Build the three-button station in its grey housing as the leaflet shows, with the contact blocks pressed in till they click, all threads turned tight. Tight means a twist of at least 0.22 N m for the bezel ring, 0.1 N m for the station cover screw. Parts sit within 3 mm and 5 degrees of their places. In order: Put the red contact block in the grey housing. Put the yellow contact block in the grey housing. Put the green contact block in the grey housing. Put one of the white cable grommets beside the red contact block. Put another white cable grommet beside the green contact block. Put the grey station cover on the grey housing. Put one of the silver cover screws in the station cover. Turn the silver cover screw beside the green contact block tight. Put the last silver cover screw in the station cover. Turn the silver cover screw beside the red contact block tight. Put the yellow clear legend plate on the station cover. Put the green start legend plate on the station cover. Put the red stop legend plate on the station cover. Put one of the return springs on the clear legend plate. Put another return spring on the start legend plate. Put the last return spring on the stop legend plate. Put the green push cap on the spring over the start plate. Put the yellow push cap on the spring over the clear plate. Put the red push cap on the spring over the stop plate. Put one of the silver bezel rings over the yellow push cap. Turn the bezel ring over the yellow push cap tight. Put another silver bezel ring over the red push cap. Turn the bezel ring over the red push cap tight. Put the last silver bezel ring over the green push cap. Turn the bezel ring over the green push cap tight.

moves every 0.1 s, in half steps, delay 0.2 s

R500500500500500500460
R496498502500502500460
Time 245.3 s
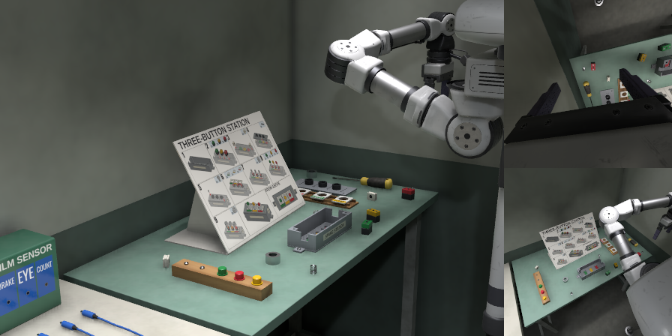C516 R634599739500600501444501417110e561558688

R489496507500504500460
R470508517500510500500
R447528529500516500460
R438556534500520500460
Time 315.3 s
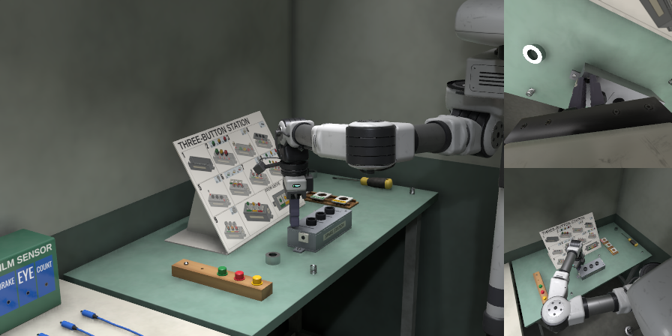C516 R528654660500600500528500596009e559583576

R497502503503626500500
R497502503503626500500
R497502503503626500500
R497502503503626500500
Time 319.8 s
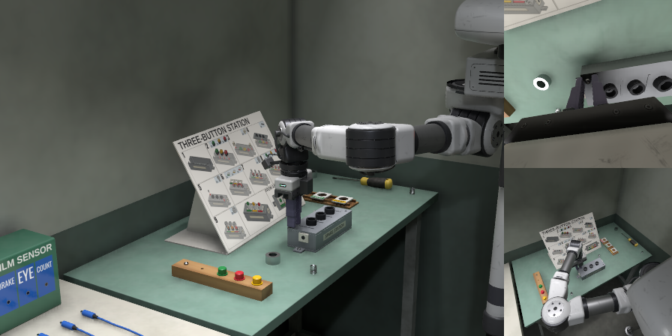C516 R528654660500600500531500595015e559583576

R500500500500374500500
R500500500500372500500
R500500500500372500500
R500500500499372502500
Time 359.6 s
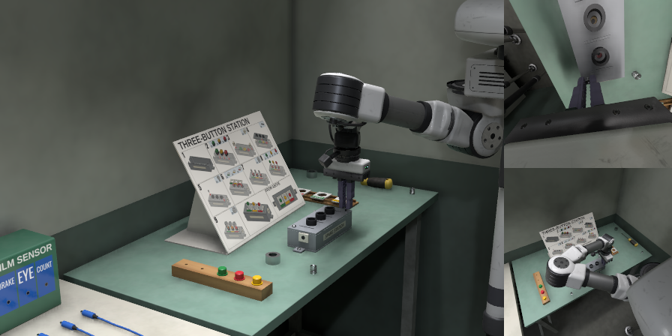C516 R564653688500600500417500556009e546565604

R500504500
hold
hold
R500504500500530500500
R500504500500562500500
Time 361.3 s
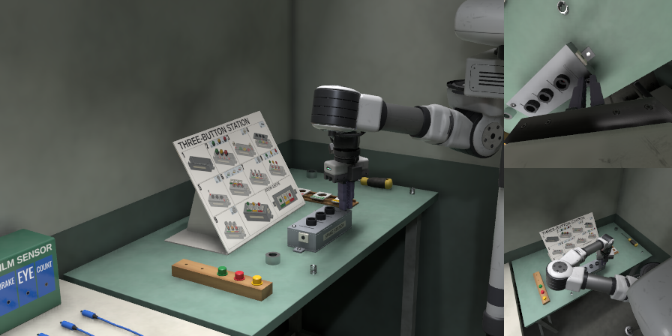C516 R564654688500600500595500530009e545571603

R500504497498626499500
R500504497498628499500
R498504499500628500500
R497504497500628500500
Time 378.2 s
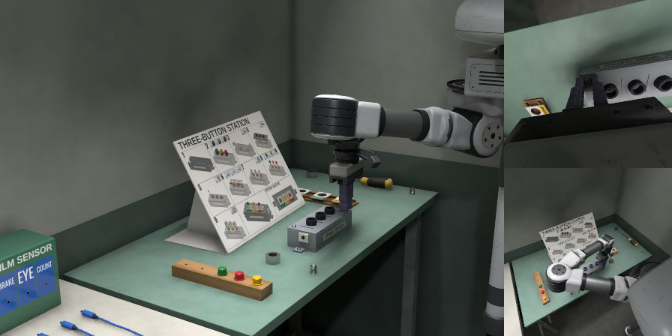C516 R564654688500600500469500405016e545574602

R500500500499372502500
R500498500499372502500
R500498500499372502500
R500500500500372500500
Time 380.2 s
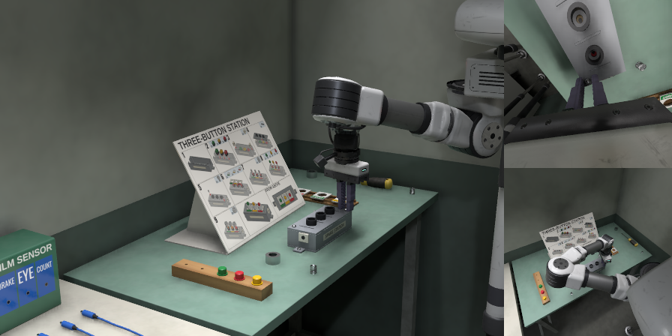C516 R564654688500600500420500559016e546566604

hold
hold
hold
R500500500500506500500
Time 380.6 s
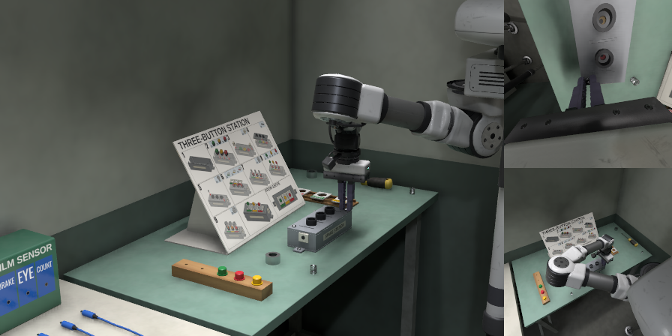C516 R564654688500600500411500545009e546565605

R500500500500534500500
R500500500500566500500
R500500500500598500500
R500500500500616500500
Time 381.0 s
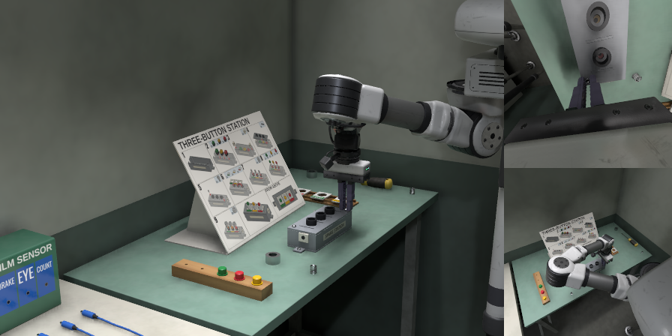C516 R564654688500600500423500564009e546566604

R500500500501626498500e498518496
R500500500501628498500
R500500500501628498500
R500500500500626500500
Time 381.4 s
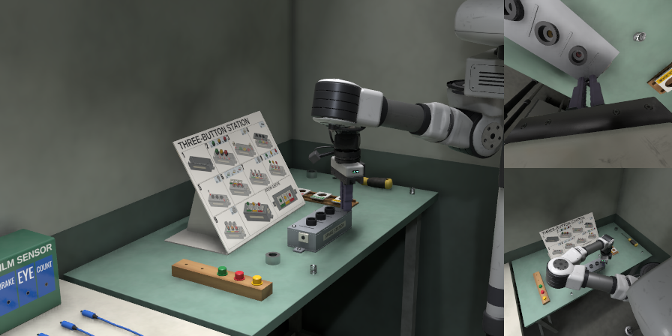C516 R564654688500600500497500600009e546569603

R500500500500626500500
R500500500501628498500
R500500500501628498500
R500500500501628498500
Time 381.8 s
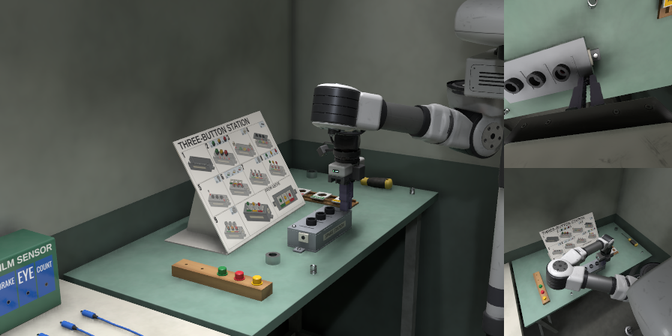C516 R564654688500600500576500565009e545570603

R500500500501628498500
R500500500501628498500
R500500500500628500500e497516497
R500500500500628500500
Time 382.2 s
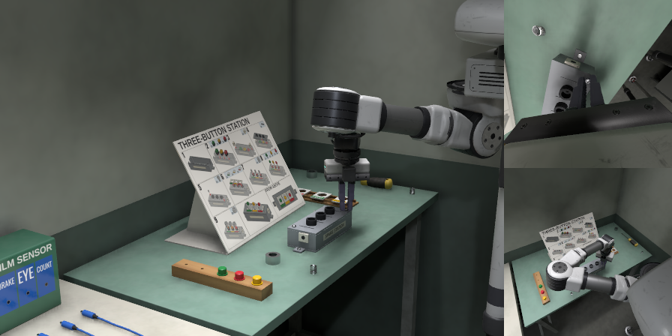C516 R564654688500600500598500481009e545572603

R500500500501628498500
R500500500501628498500
R500500500500626500500
R500500500500626500500
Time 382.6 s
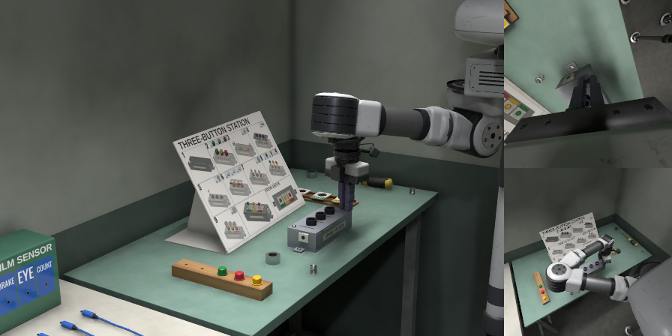C516 R564654688500600500546500411009e545574602

R500500500500628500500
R500500500500628500500
R500500500500628500500
R500500500500628500500
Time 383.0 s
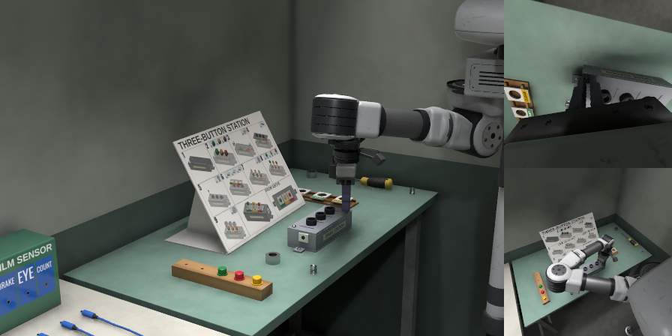C516 R564654688500600500460500408009e545575602

R500500500500628500500e498514499
R500500500500624500500
R500500500501610498500
R500500500501590498510
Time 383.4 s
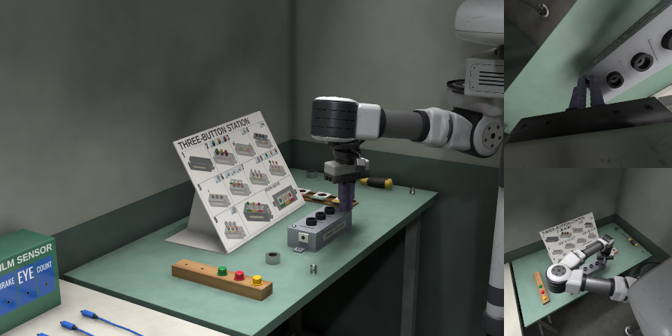C516 R564654688499600500404500473009e544576602

R500500500500554500507
R500500500500522500500
hold
hold
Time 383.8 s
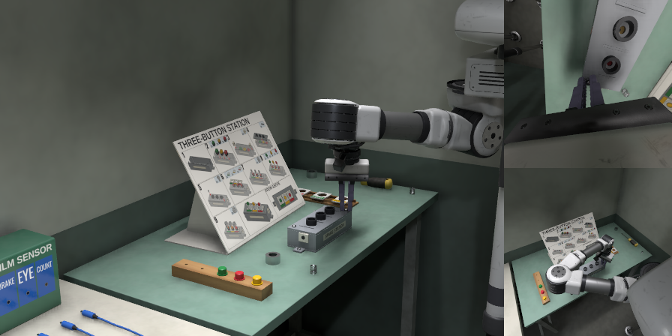C516 R564654688500600500401500516009e545577602

hold
hold
hold
R500500500500468500500
R500500500499432502500
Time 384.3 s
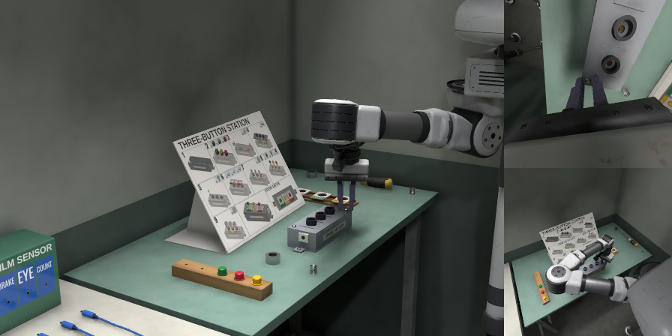C516 R564654688500600500401500516016e545577601

R500500500497400500500
R500500500500384500500
R500500500500374500500
R500498500500372500500
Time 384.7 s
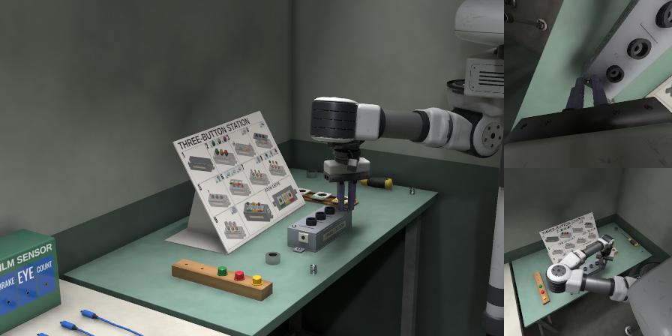C516 R564654688500600500410500455016e544576602

R500498500500372500500
R500500500499372502500
R500500500499372502500
R499500502500372500500e500502500
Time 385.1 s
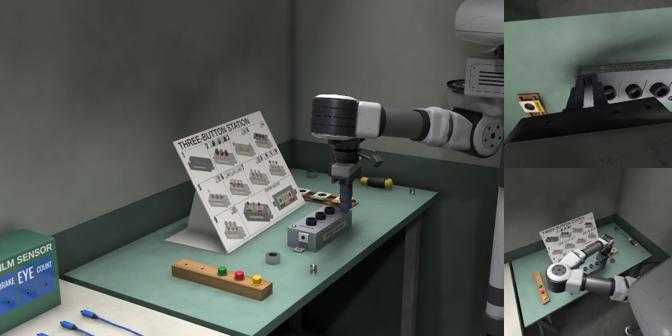C516 R564654688500600500479500402016e545574602

R500500500500374500500
R500500500500374500500
R500500500500372500500
R500500500500372500500
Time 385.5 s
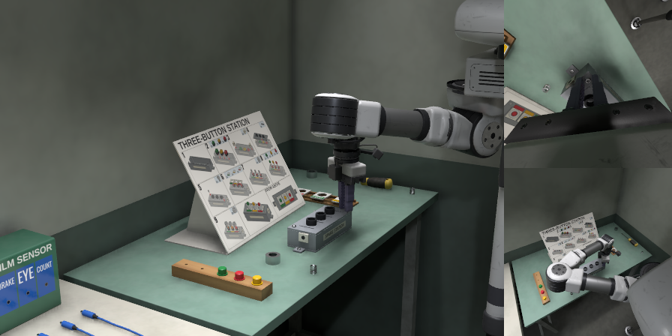C516 R564654688500600500563500422016e545574602

R500500500499372502500
R500500500499372502500
R500500500500372500500
R500500500500372500500
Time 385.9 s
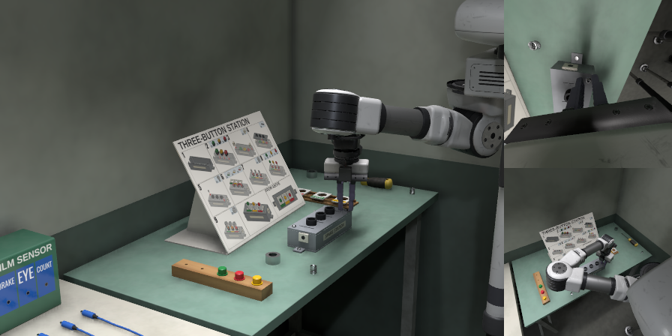C516 R564654688500600500600500501016e545572603

R500500500500372500500
R500500500499374502500
R500500500499374502500e500496503
R500500500500372500500
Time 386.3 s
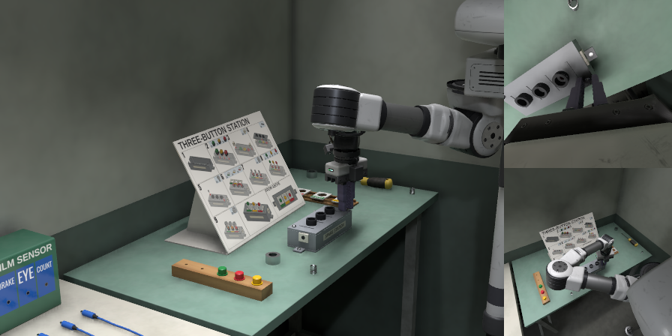C516 R564654688500600500562500578016e545570603

R500500500500372500500
R500500500499372502500
R500500500499372502500
R500498500500376500500
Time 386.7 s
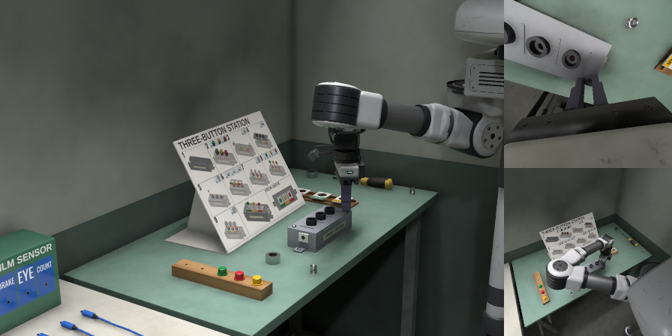C516 R564654688500600500478500597016e546568604

R500498500500390500500
R500500500500410500484
R500500500500446500500
R500500500500478500500
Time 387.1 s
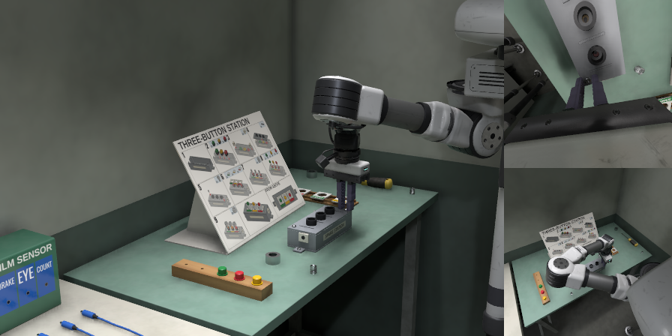C516 R564654688500600500416500554016e546566604

hold
R498500499500506500500
R498500499500534500500
R500500500500566500500
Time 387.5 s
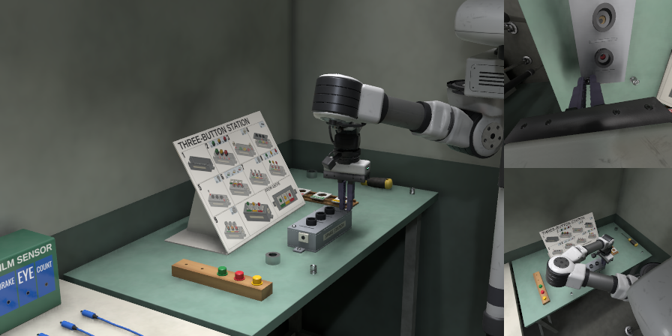C516 R564654688500600500413500549009e546565604

R500500500500598500500e497516500
R500500500500616500500
R500500500500626500500
R500500500500628500500
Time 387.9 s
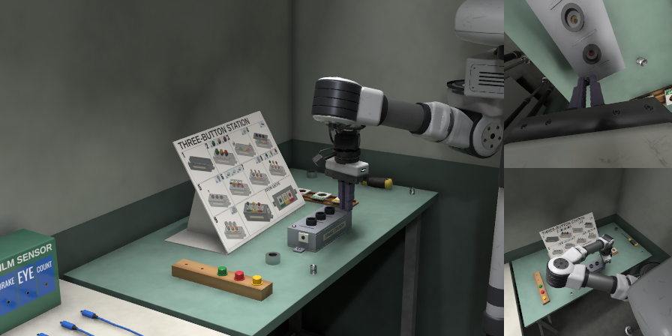C516 R564654688500600500454500589009e546568604

R500500500501628498500
R500500500501628498500
R500500500501628498500
R500500500500628500500
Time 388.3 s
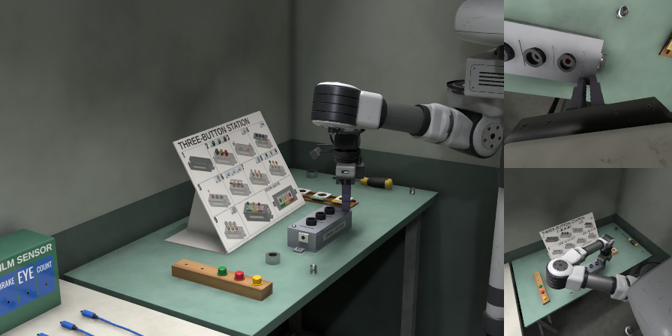C516 R564654688500600500541500591009e545569603

R500500500501626498500
R500500500501626498500
R500500500501628498500
R500500500500628500500
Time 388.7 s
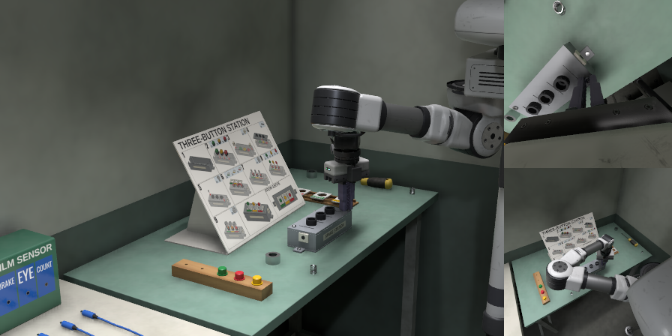C516 R564654688500600500597500525009e545571603

R500500500500628500500e497516497
R500500500501628498500
R500500500501628498500
R500500500501628498500
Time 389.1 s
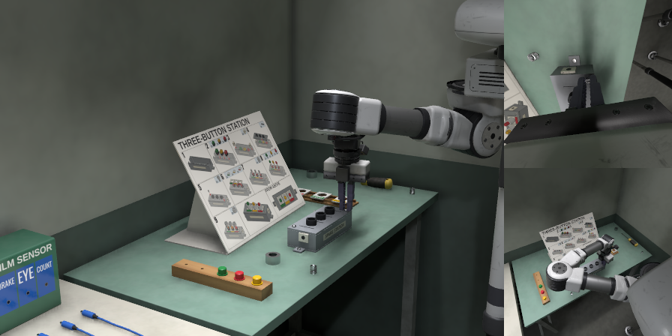C516 R564654688500600500580500440009e545574602

R500500500500628500500
R500500500500628500500
R500500500500628500500
R500500500500628500500
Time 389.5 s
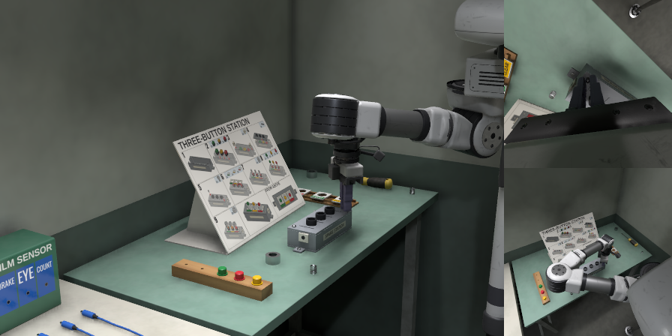C516 R564654688500600500503500400009e545574602

R500500500501626498500
R500500500501626498500
R500500500500628500500
R500500500500626500500
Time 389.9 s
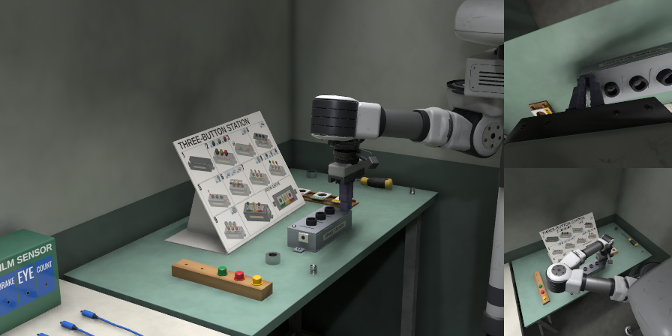C516 R564654688500600500424500435009e545575602

R500500500500612500500e498510499
R500500500500590500510
R500500500500554500507
hold
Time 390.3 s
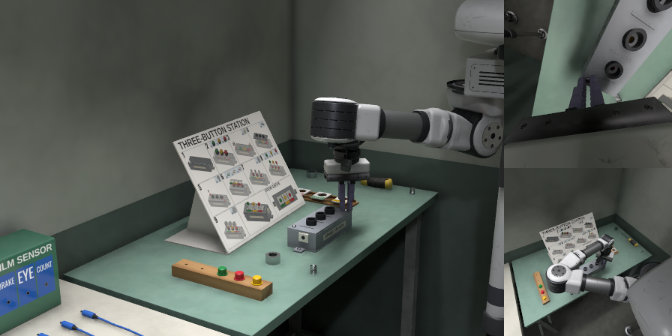C516 R564654688500600500400500507009e544577602

hold
hold
hold
R500500500500470500500
R500500500500438500500
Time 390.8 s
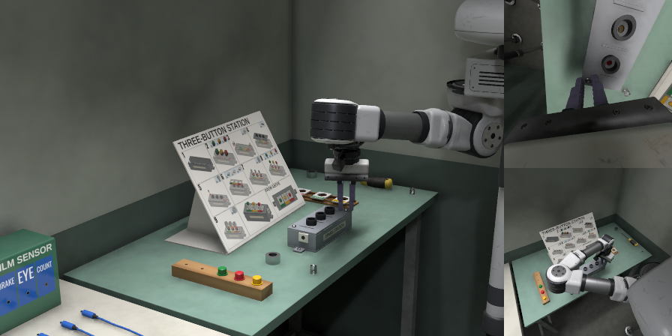C516 R564654688500600500401500516016e544577602

R500500500500406500500
R500500500500386500500
R500500500499374502500
R500500500499372502500
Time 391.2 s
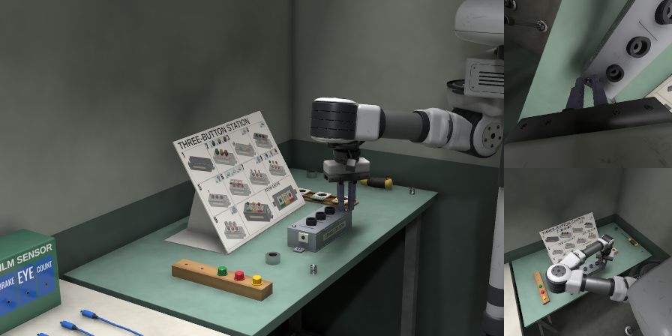C516 R564654688500600500409500458016e545576602

R500500500500372500500
R500500500500374500500
R500500500500374500500e502498501
R500500500499372502500
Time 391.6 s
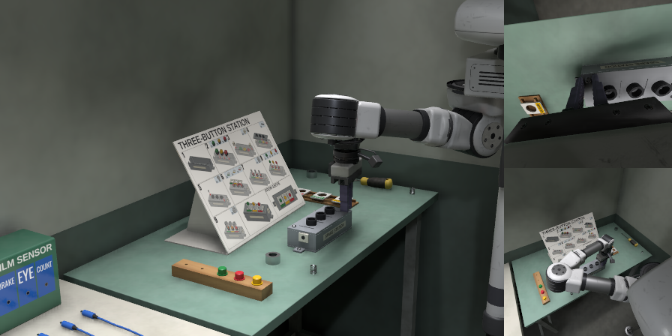C516 R564654688500600500476500403016e545574602

R500500500499372502500
R500498500500376500500
R500500500500392500500e500502497
R500500500500416500500
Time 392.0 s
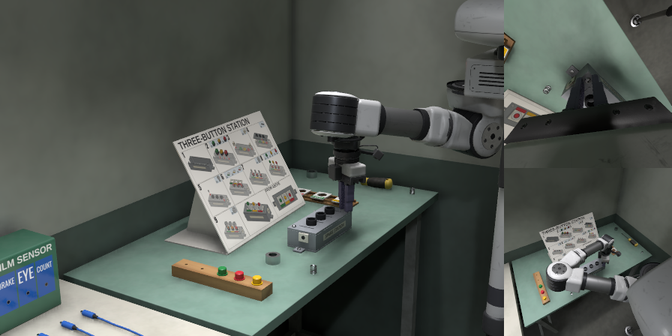C516 R564654688500600500560500420016e545573603

R500502500500452500500
R500504500500480500484
hold
hold
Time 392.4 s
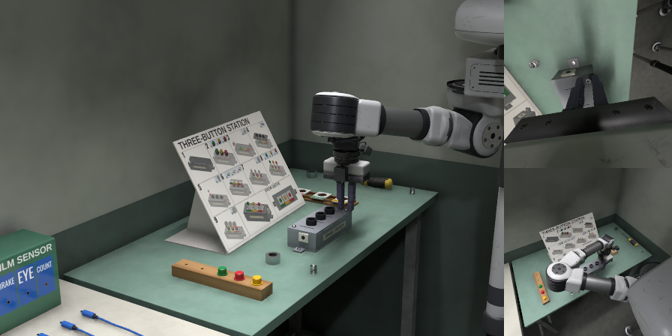C516 R564655688500600500586500450016e545574602

hold
R500500500500506500500
R500500500500530500500
R500500500500558500500
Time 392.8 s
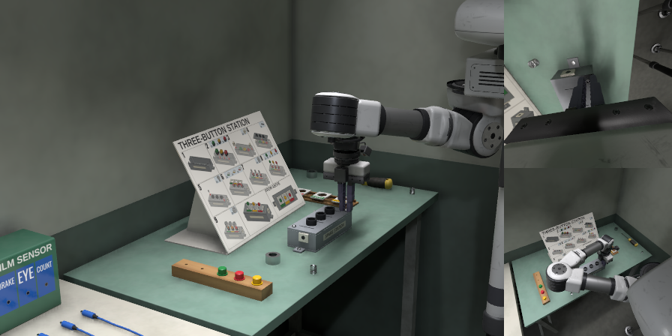C516 R564655688500600500586500449009e545574603

R500500500500586500500
R500500500500606500500
R500500500501616498500
R500500500501616498500
